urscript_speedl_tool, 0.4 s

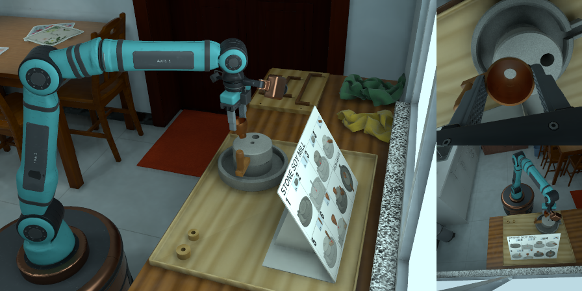R 10 771 1280, 2 100 2, 51 -3 86, 54. Camera 1759, -4 56 83, 100 7 0

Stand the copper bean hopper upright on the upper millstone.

speedl(in_tool([-0.051, 0.116, 0.041, 0.00, 0.53, -0.12]), a=5)
rq_move(138)
